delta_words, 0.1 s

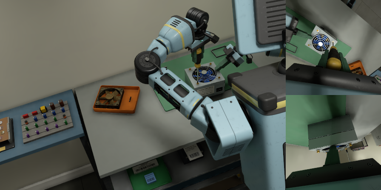R 232 1122 1232, -78 59 -20, 24 0 -97, 0. L 124 964 1142, 0 100 0, -79 0 -62, 31. Base. Camera 1235, -9 71 69, 99 13 0

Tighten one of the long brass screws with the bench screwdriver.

R right 1 down 8 tipright 1 L right 1 up 1 away 2 ccw 30 close 31 B500500500
